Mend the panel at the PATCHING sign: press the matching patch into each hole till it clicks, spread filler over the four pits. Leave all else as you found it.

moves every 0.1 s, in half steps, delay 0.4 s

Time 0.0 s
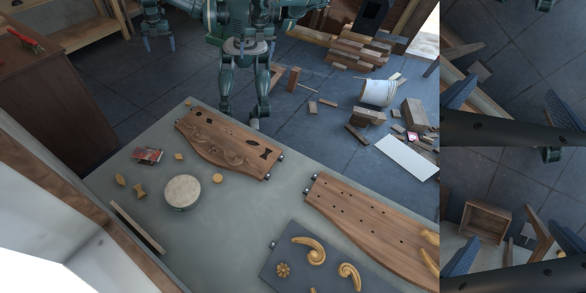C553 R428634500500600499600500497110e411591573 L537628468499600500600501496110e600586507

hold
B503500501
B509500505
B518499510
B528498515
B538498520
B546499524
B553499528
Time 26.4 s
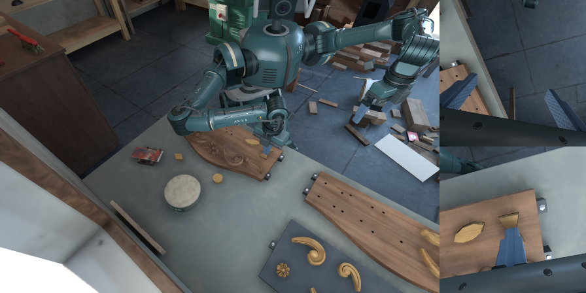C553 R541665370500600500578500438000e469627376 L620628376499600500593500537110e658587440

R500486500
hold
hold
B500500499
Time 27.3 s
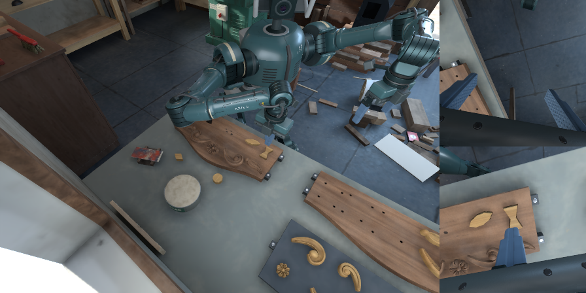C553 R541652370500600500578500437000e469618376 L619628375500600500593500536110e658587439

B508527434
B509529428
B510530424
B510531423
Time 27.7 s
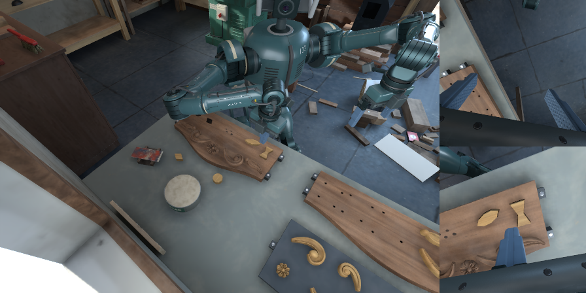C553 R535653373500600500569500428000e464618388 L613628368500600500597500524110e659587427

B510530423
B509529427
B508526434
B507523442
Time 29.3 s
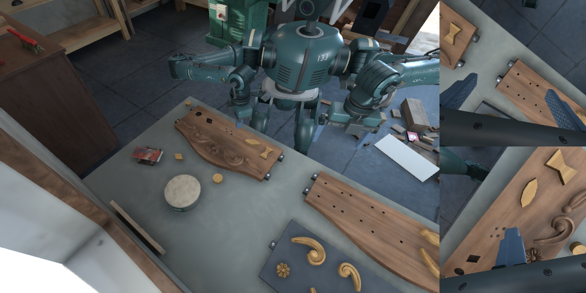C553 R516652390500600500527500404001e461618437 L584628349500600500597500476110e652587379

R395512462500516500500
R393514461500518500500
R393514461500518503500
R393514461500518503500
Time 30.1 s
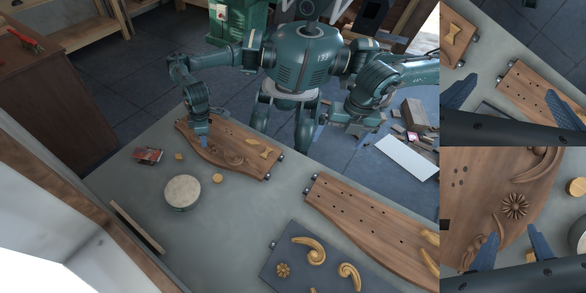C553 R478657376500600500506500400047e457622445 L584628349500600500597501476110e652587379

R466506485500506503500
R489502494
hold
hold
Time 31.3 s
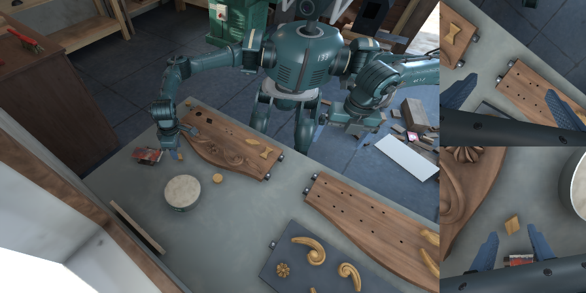C553 R458666369500600500496500400047e458624443 L584628349500600500597500476110e652587379

R500516500
hold
hold
R500498500500500500460
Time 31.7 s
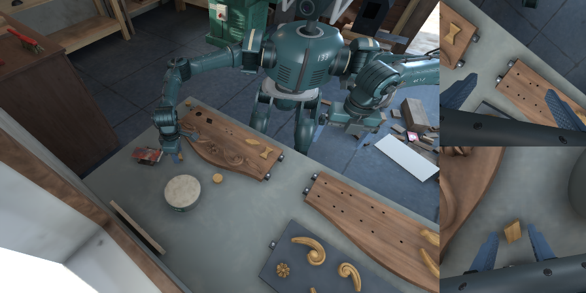C553 R457672369500600500496500400047e457626444 L584628349500600500597500476110e652587379

R500498500500500500460
R500500500500500500460
R500500500499500498463
hold
hold
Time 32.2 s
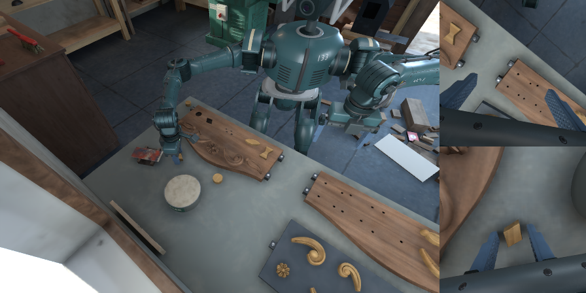C553 R457673369500600500496500400032e457626444 L584628349500600500597500476110e652587379

hold
hold
R500476500501504502500
R504452505501508502500
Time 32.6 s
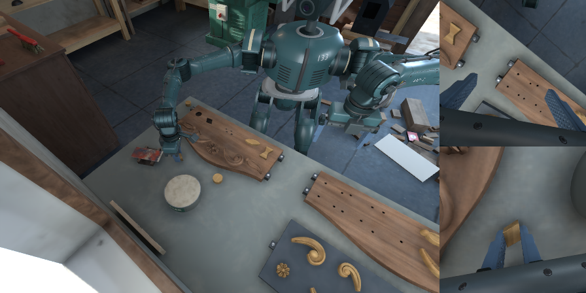C553 R457673369500600500496500400024e457626444 L584628349500600500597500476110e652587379

R517438525500516500500
R531442550500522500500e486478539
R540460569500526500500e481486560
R546480579502526499500e482494567
R548494585500526497500
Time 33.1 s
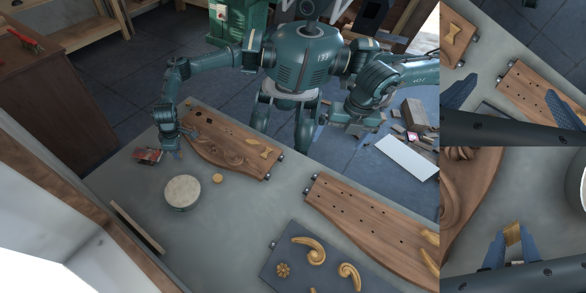C553 R459665371500600500490500401024e457624445 L584628349500600500597500476110e652587379

R550500587502526499500
R551502585502526499500
R549502582502526499500
R540506569502522499500
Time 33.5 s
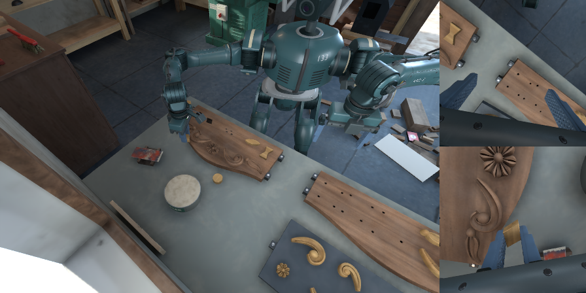C553 R468659387499600499471499404024e453622459 L584628349500600500597500476110e652587379

R528508550502516499500
R517506528
hold
R500500500500502500500
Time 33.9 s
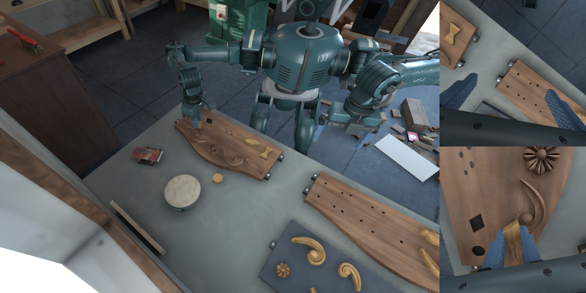C553 R477660404499600500455499411024e452623472 L584628349500600500597501476110e652587380

hold
R500500500500500500500
R503502503
R519510521
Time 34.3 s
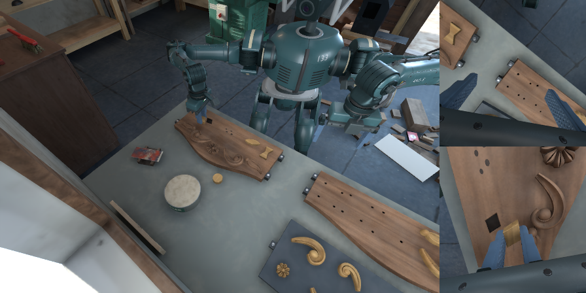C553 R479661408500600500451500413024e452623475 L584628349500600500597500476110e652587379

R533520538
R532524536500498500500
R521522524
R509514511
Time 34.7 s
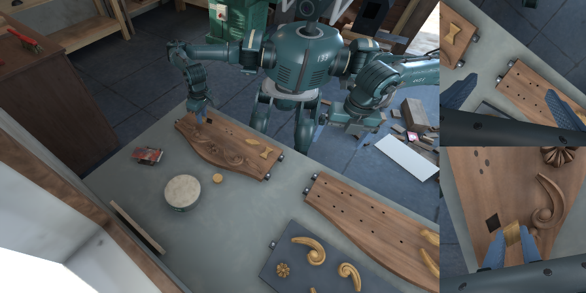C553 R481661409500600500451500413024e452624476 L584628349500600500597500476110e652587379

hold
hold
hold
R500504500
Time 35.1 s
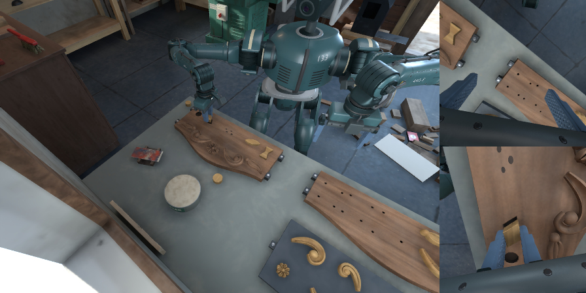C553 R486666415500600500452500412024e452624480 L584628349500600500597500476110e652587379

R500508500
R500510500
R500510500
R500510500
R500512500
hold
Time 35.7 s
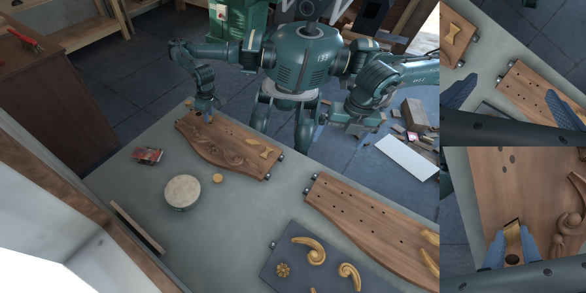C553 R486667415500600500452500412024e452624480 L584628349500600500597500476110e652587379

R500506500500502500500
hold
hold
R498504501502500499510
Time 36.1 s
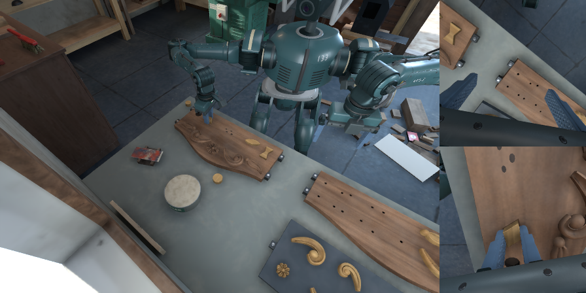C553 R486669415500600500452500412024e452625481 L584628349500600500597500476110e652587379

R498500501502500499507
R499488498
R499476498
R500480500
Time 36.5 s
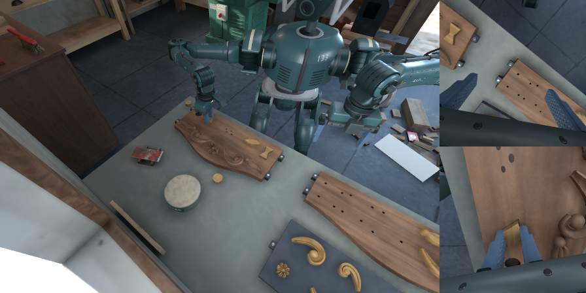C553 R486669415500600500451500413025e452625481 L584628349500600500597501476110e652587379

hold
hold
hold
hold
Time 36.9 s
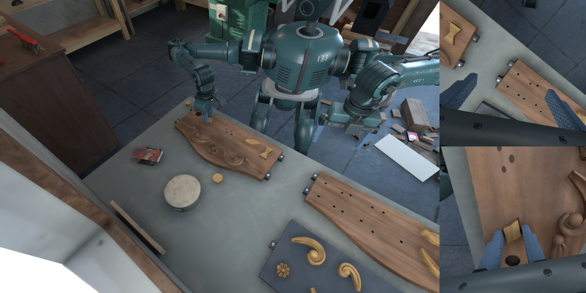C553 R486665415500600500451500413031e452624480 L584628349500600500597500476110e652587379

R500500500500500500469
R500502500
R500506500
R500510500
R500514500
R500518500
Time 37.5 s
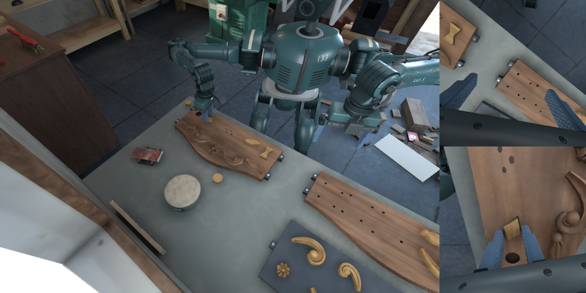C553 R486665415500600500451500413020e452624480 L584628349500600500597500476110e652587379

R500526503
R500532503
hold
R500530503
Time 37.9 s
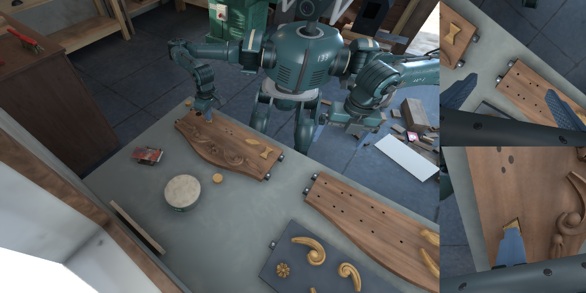C553 R486666415500600499451499413000e452624481 L584628350499600500597501476110e652587379

R500518503
R500506503
R501504502
R501502502
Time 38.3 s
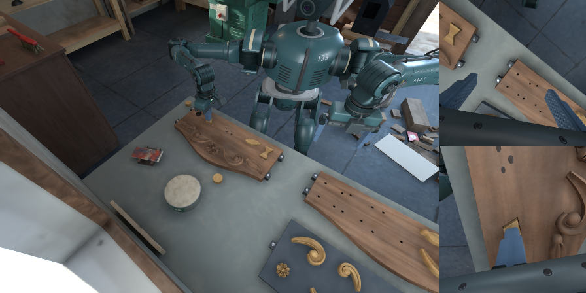C553 R486667415500600499451499413000e452624481 L584628350499600500597501476110e652587379

hold
hold
R492480509500496500540
R483460523500494500540
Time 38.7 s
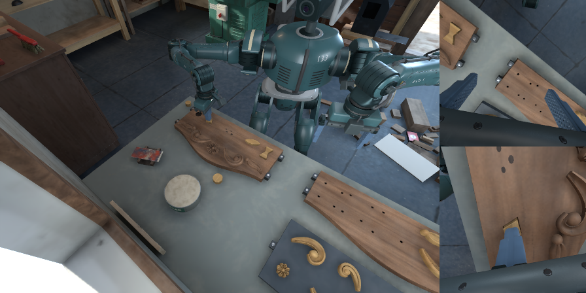C553 R486667415500600500451500413000e452625481 L584628349500600500597500476110e652587380

R462462547500492500540
R443478569500490500537
R435490581500488500500
R434496582500488500500
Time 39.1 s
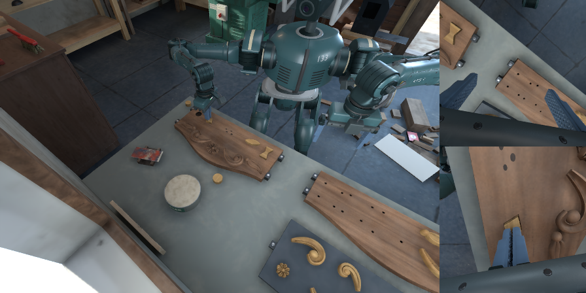C553 R483661418500600500454500411017e452624483 L584628349500600500597500476110e652587380

R432502584502488499500e543510598 Le502500499
R437508580502490499500e544504589
R449516563500490500500e545488572
R463520546501492502500e535476552
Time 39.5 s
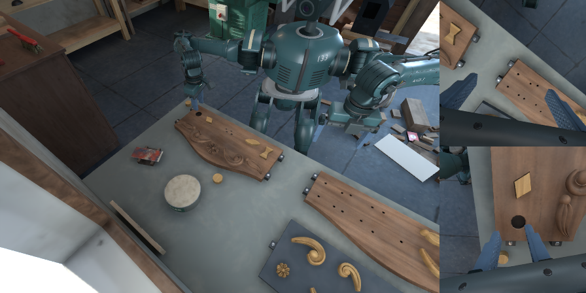C553 R471659433500600500460500408048e458624504 L584628349500600500597501476110e652587380

R480514526
hold
hold
hold
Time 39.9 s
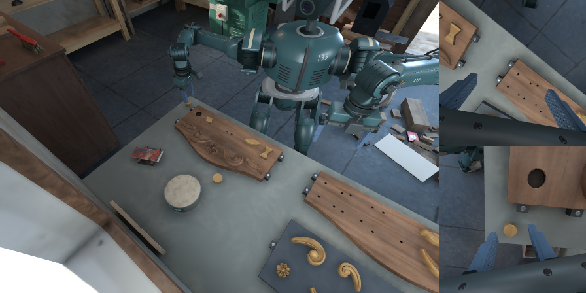C553 R460662446500600500467500406049e467623519 L584628349500600500597501476110e652587379

R500512500500498500500
R498524501
R500532503500498500500
R500536503500498500500
R500536500
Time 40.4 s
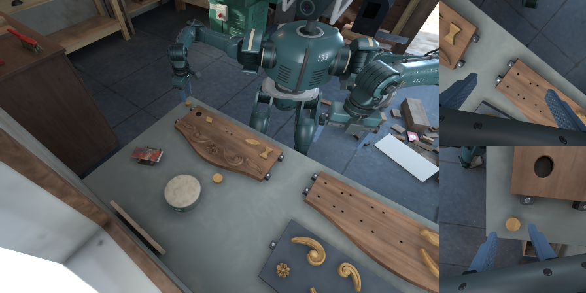C553 R459664447500600500468500405049e468622521 L584628349500600500597500476110e652587379

R500532500
R500520500
hold
hold
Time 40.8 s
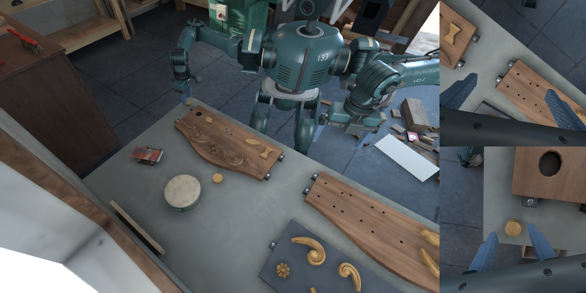C553 R459671448500600500469500405049e468621522 L584628349500600500597500476110e652587379

hold
R500500500500500500460
R500500500500500500460
R500500500500500500460
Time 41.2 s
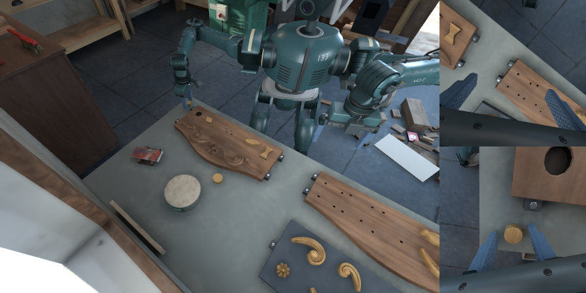C553 R459673448500600500469500405049e469621522 L584628349500600500597500476110e652587379

R500500500500500500462
hold
hold
hold
hold
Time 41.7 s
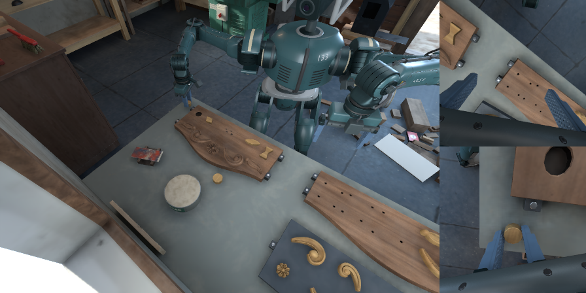C553 R459673448500600500469500405026e469621522 L584628349500600500597500476110e652587379

R500478500500498500500
R502454496500494500500
R511438482500490500500
R521438466500486500500e470512460
R532458445500484500500e460510442
R538482434500484500500
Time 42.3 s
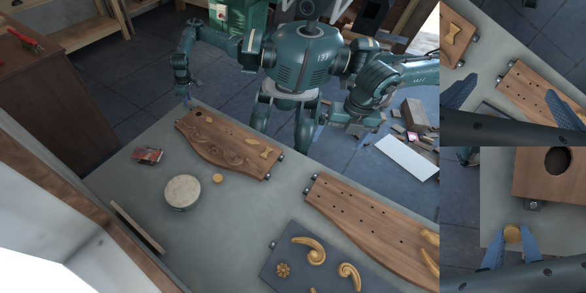C553 R459670448500600500470500405026e468621521 L584628349500600500597500476110e652587379

R533500441500486500500
R525508456500490500500
R514508477
hold
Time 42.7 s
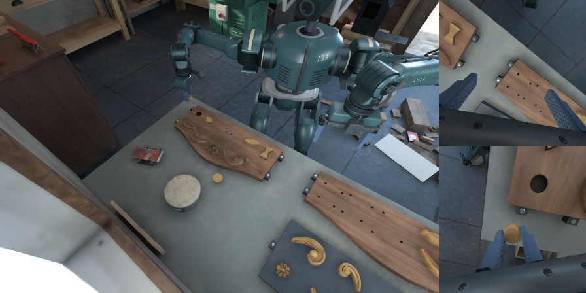C553 R464660439500600500480500402026e461622510 L584628349500600500597500476110e652587379

hold
hold
R511510482
R523520466
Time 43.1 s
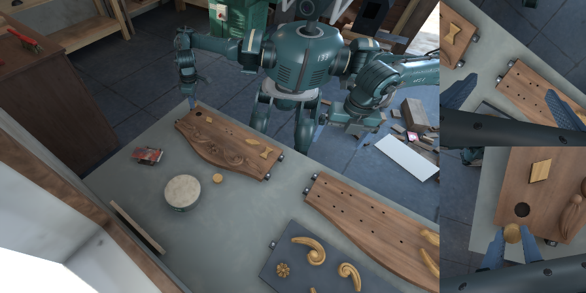C553 R469661431500600500486500401026e458622504 L584628349500600500597500476110e652587379

R523524469500502500500
R514520482
R505512493
hold
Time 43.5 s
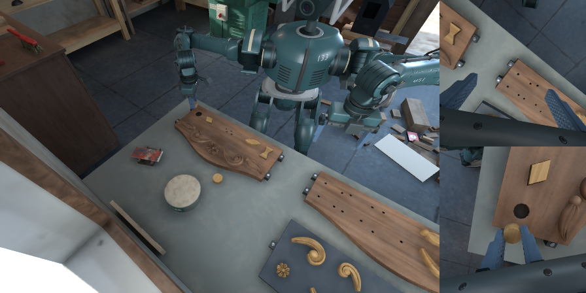C553 R470662429500600500486500401026e456623500 L584628350500600500597500476110e652587379

hold
hold
R502504499
R503508497
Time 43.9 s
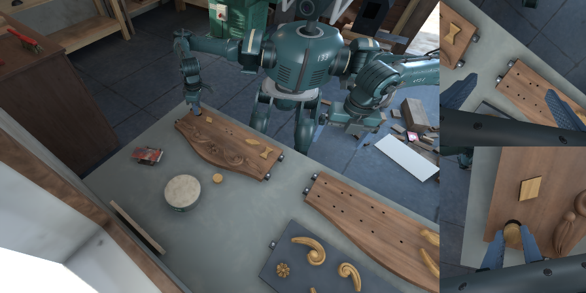C553 R473666426500600500485500401026e455623498 L584628349500600500597500476110e652587379

R502510499
R500508500
R501510502
R501512502
hold
